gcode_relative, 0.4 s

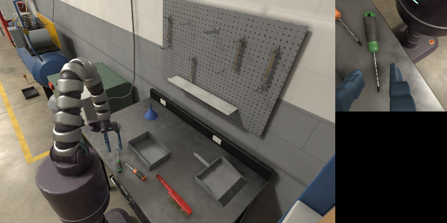R 268 139 62, -15 -34 -93, -92 40 0, 55. Camera -38 -758 1083, 52 59 -62, 76 -65 2

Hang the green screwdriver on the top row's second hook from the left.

G91 G1 X-12.9 Y-49.1 Z-1.4 A-0.2 B0.9 C-1.4 S54.8
